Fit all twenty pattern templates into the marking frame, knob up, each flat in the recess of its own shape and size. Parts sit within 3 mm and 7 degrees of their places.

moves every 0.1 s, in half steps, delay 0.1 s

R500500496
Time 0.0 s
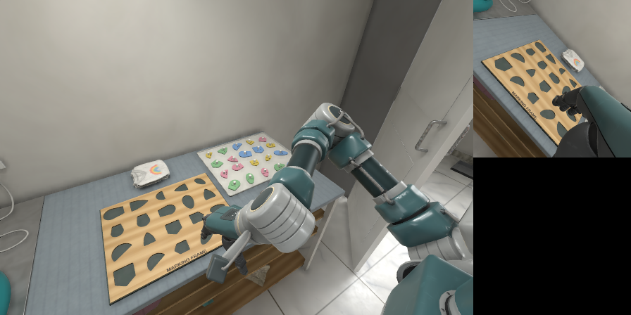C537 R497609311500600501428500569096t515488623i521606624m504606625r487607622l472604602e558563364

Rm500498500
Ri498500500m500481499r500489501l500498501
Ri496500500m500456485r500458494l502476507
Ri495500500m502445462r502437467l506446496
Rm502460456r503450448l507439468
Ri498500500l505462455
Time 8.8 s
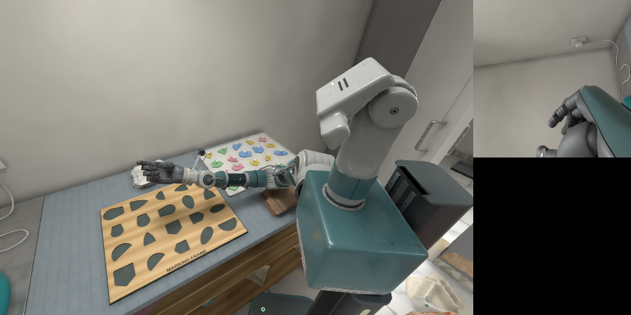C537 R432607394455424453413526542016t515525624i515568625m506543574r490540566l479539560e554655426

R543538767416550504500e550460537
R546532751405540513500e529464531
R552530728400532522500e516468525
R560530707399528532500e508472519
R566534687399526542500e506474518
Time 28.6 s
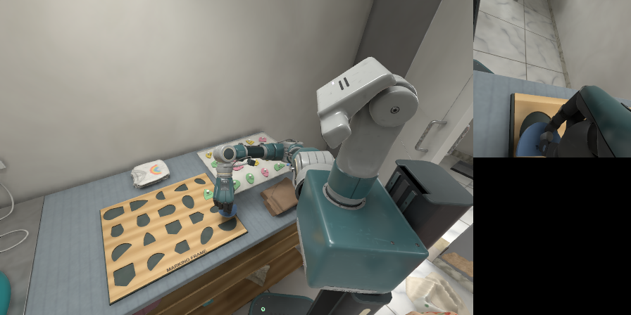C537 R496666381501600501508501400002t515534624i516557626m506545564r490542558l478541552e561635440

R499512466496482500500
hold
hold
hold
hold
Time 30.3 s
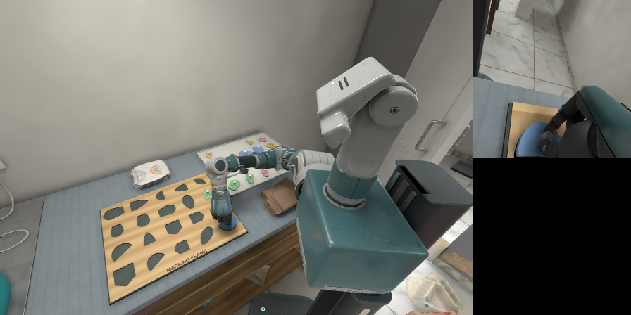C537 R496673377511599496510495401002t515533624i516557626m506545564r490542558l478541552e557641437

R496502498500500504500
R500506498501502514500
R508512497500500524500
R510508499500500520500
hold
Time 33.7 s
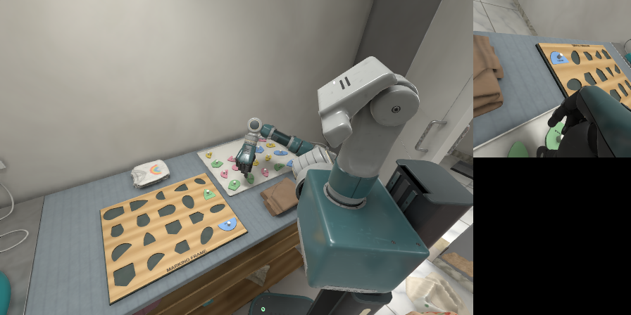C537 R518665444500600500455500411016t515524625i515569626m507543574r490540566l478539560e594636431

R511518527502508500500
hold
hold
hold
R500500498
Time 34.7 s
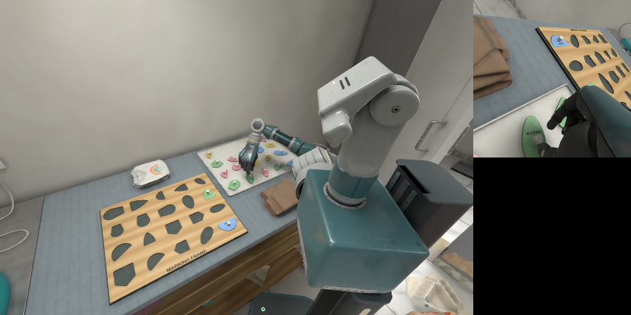C537 R519671449500600500451500413009t515530624i516564625m507543573r490540565l479539559e595637429

R500528498t500504499i500497499m500500497r500500497l500500498
R502524498500500500500t499500500i499500500m500500501r500500501l500500501
R502518498t500503499i500497499m500501500r500501500l501500500
R500512498t500501501i500500501m500500503r500500503l500500502
Ri500499501
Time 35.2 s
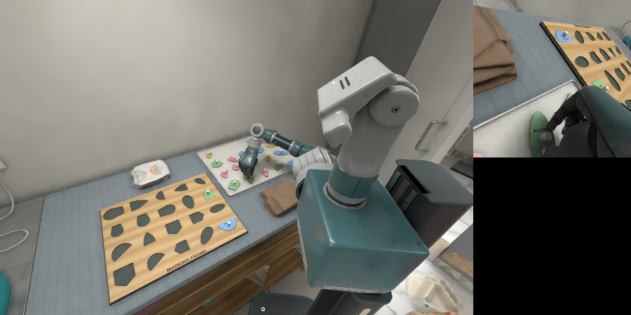C537 R519676449500600500451500413004t515533623i516561624m506544573r490540565l479539559e595639428

R500500498t500501501i500499501
Rt500503500i500497500
Rt500504500i501495500
Rt500502500i500497500
Rt500503499i500496499m500500499r500500499l501500499
R500496498t501506498i501494498m500500497r500500497l501500497
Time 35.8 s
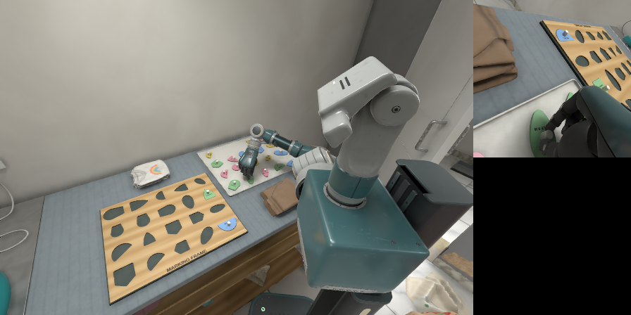C537 R519676449500600500451500413002t515534625i516559626m507543574r490540566l478539560e595639428

R500476498
R497450494500502500500t500508498i501493498m500500497r500500497e501484510
R485434471500506500500m500500497r500500497l500500498
R471432445500510500500m500500497r500500497l500500498
R456442420502512500500m500500497r500500497l500500498
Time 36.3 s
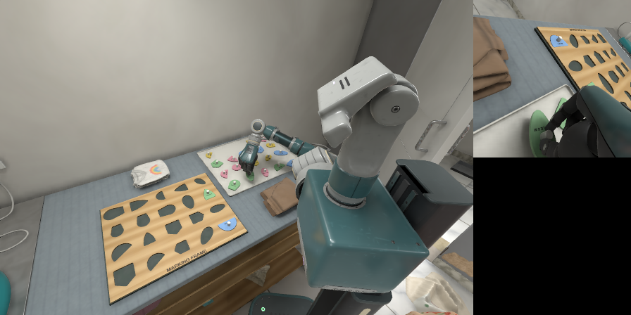C537 R518667445500600500449500414001t515535624i516559626m507543570r490540562l479539556e595637429

R449454408502512500500t501507498m500500497r500501497l501501498
R444464401500512500500
R444470401498512502500m500500497l500501498e481494514
R444474399500512502500
R444480397500514500500m500501498r499501499l500501499
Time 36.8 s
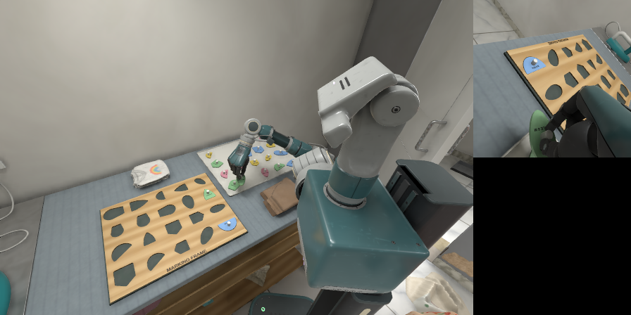C537 R503656419500600501439501421001t515535624i516559626m507544565r490541558l479541553e591636433

R444490395500514500500
R444502397500514502500
R442514397500512502500
R444518399500512502500e440446542
R454520418500510502500e443442537
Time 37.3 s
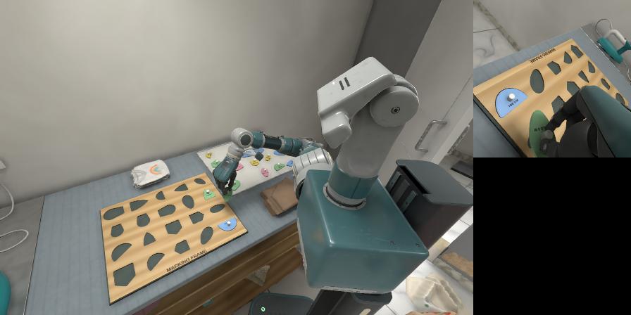C537 R491656396501600501431501427001t515535624i516559626m507545564r490541558l478542552e577627442

R466518437498508504500e452448527
R471516448498506504500e452448523
R473516452500506502500e448454519
R476518456500506502500e452496505
R476522456500506502500e460560486
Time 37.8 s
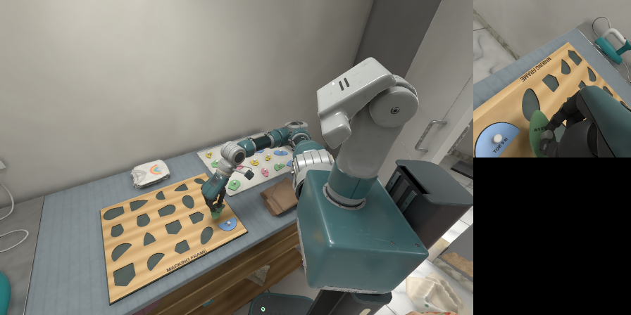C537 R482661380500600500426501432001t515535624i516559626m507545564r490541558l478542552e563615448

R475526452500506500500
R475526452500506500500
R478526456500506500500
R482526458500506502500
R487520469
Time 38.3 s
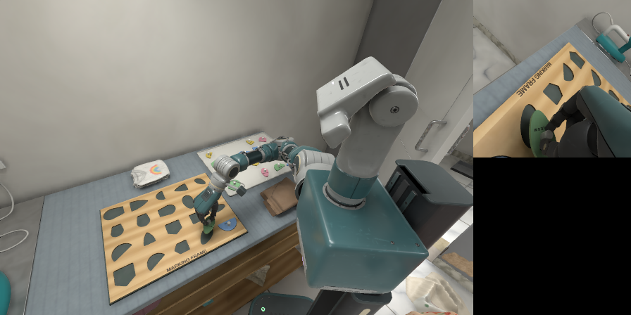C537 R476667369500600500423500436001t515535624i516559626m507545564r490541558l478542552e553636440

R495510484500502500500
R500500496
hold
hold
hold
R504508496506504499500
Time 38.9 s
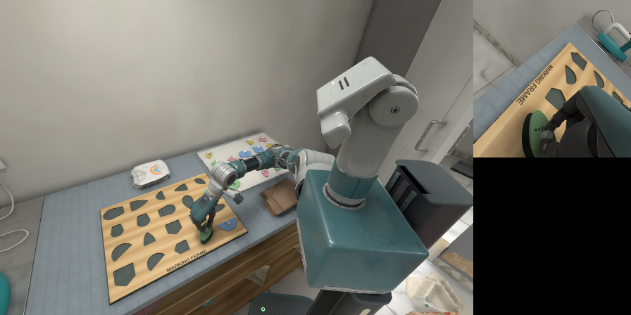C537 R475669367500600500422500437001t515535624i516559626m507545564r490541558l478542552e551639438

R503514494512506499500
R503516492512506499500
R501514494510506499500
R502514496
R502510496
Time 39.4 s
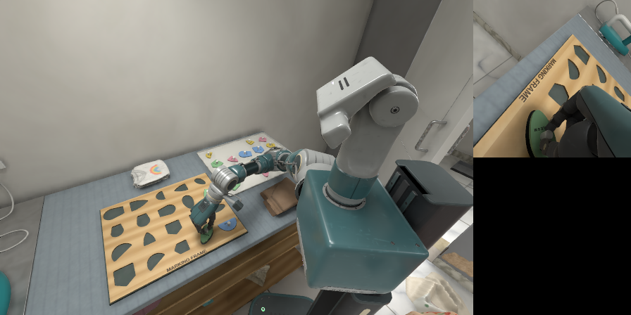C537 R476672367501600508420506441001t515535624i516559626m507545564r490541558l478542552e549643435

R502506496
R501504494498500502500
R502508498488500505500
R502512504478500506500
R505510506482500504500
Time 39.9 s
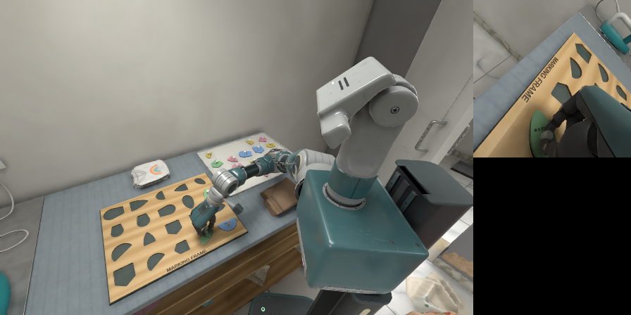C537 R476675366499600500419499441001t515535624i516558626m507545564r490541558l478542552e554641437

hold
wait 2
Rt502505498i501495498r500501499
Rt500502500i500498500r500501500
Rt500499500i500501500r500499500
Rt500499500i500501500r500499500
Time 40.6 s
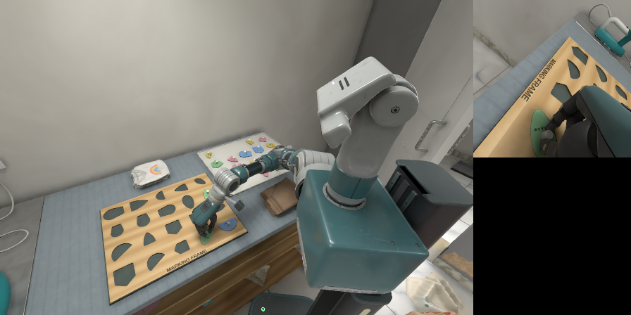C537 R476675367499600497419497441004t515533624i516560626m507545564r490541558l478542552e556640438

Rt500498500i500502500
Rt500498500i500503500
Rt500496500i499505500
Rt500495500
Ri499504500
Rt500497500
R502494498t500496500i499504500m500500502r500500502l500499501
